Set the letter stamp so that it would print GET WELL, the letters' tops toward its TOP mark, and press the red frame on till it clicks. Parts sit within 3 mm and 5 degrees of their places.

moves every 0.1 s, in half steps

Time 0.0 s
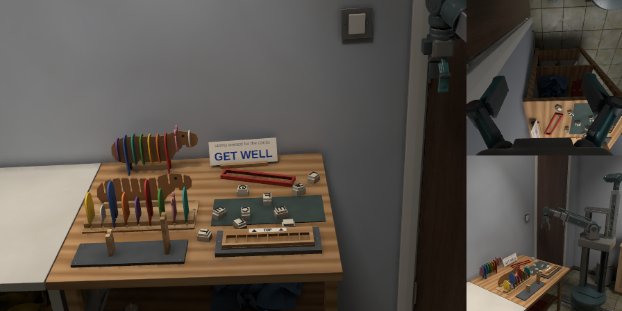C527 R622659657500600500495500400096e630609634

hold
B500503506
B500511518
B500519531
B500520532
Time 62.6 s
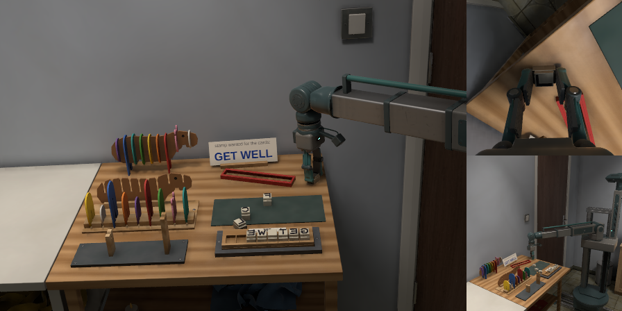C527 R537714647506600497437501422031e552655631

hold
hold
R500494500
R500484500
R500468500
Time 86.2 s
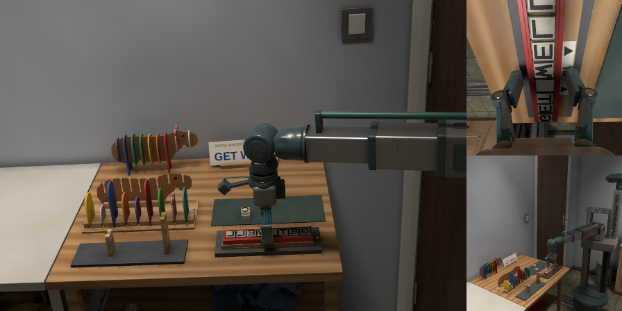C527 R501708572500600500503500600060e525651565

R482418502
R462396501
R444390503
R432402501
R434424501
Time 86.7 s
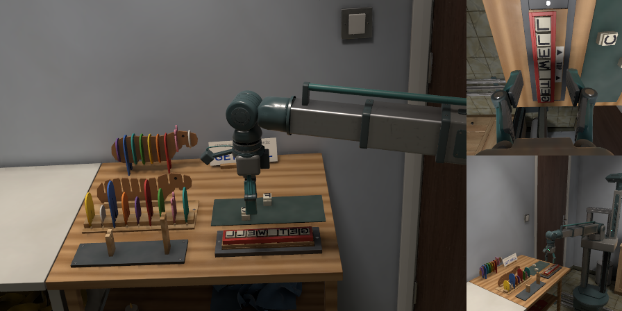C527 R492687573500600500504500600059e517634566

R450450501
R468470501
hold
R494496500
hold
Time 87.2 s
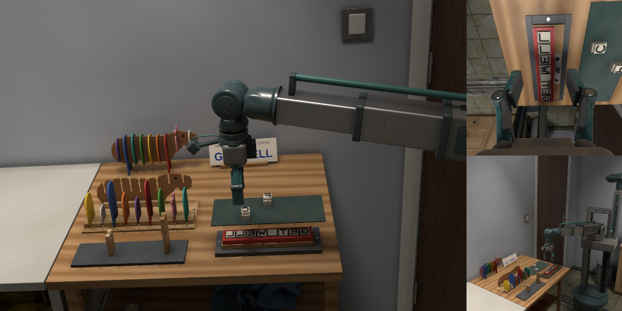C527 R486682573500600500504500600059e510628566

hold
hold
hold
hold
hold
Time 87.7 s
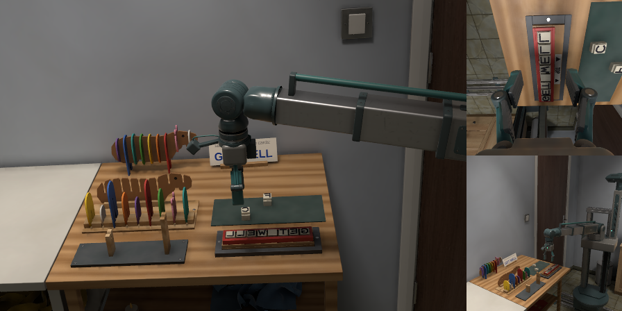C527 R486682573500600500503500600059e510628566

hold
hold
hold
hold
hold
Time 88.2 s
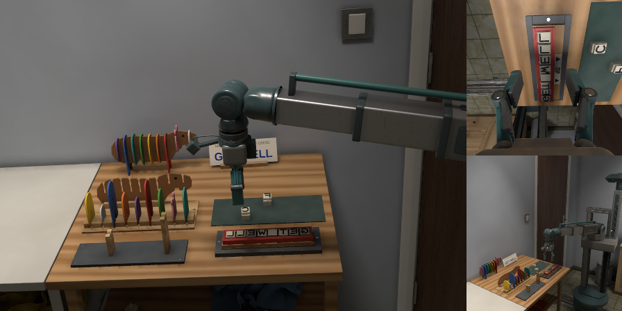C527 R486682573500600500503500600059e510628566

done
